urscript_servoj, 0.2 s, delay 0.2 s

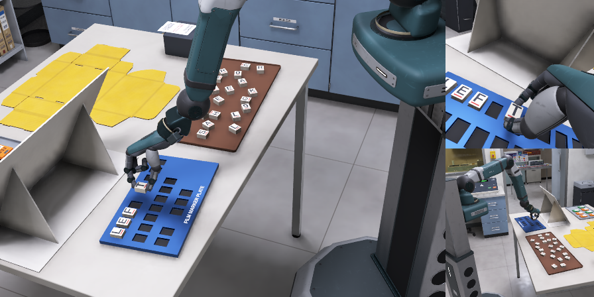R joints 5 68 94 -25 35, 674 -19 47, 20 33 -92, 85 -53 0, 13, tips 15 27 124, 15 65 125, 6 45 63. Torso joints 788. Base. Camera 689 1049 937, -16 -78 -61, -97 23 -5
servoj([0.0832, 1.1922, 1.6471, -0.4345, 0.6047])
rq_move(222)
set_thumb([0.015, 0.027, 0.124])
set_index([0.015, 0.065, 0.125])
set_middle([0.006, 0.045, 0.063])
set_torso([0.788])
set_base([0.000, 0.000, 0.0000])

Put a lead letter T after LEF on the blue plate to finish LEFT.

servoj([0.0407, 1.2389, 1.5494, -0.3881, 0.6079])
rq_move(255)
set_thumb([0.016, 0.040, 0.121])
set_index([0.017, 0.053, 0.122])
set_middle([0.006, 0.045, 0.062])
set_base([0.000, 0.000, -0.0001])
